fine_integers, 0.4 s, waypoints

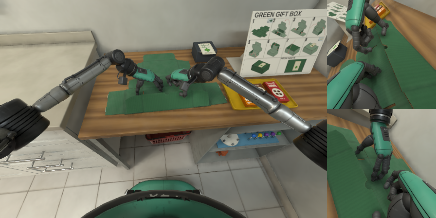R 529 -56 49, 8 7 -99, 73 68 11, 34, tips 17 13 109, 15 81 110, 6 44 74, -10 40 66, -22 39 60. L 557 70 15, 3 -2 -100, -20 98 -3, 96, tips 15 13 122, 21 -106 124, 4 -107 125, -13 -107 122, -28 -104 102. Base. Head 0 49. Camera 119 0 480, 58 0 -82, 0 -100 0
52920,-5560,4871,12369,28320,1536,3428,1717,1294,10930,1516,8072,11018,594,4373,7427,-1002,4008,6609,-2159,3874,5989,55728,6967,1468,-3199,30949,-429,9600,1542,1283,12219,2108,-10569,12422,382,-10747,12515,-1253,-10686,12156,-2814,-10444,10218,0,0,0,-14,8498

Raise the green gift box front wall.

49240,-6970,8146,12333,28060,2411,5469,768,-194,12414,1480,9768,12546,595,4397,7418,-1005,4013,6676,-2138,3872,6002,55461,7109,-403,-2930,31196,-31,8911,1142,784,12319,2108,-10569,12422,782,-9746,12815,-1253,-10686,12156,-2814,-10443,10218,14,10,4,-17,8499
